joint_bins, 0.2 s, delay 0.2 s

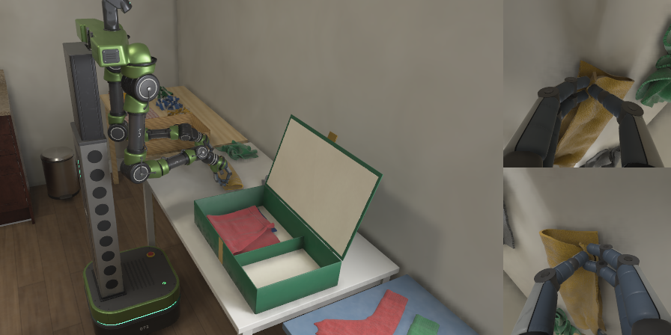R joints -15 -14 107 -29 -39 -144, 498 -153 37, 33 0 -94, -94 12 -33, 0, tips 0 -6 145, 12 8 147, -12 -1 140. L joints -18 -10 103 -35 -43 -134, 520 137 36, 32 0 -95, 93 21 31, 0, tips 0 10 144, 12 -4 146, -12 -4 146. Torso joints 678. Base. Camera -331 -1954 1185, 42 77 -47, 89 -46 5

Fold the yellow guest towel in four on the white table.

128 128 127 128 128 128 0 128 128 128 128 128 128 128 128 128 128 128 128 128 128 128 0 128 128 128 128 128 128 128 128 128 128 128 128 128
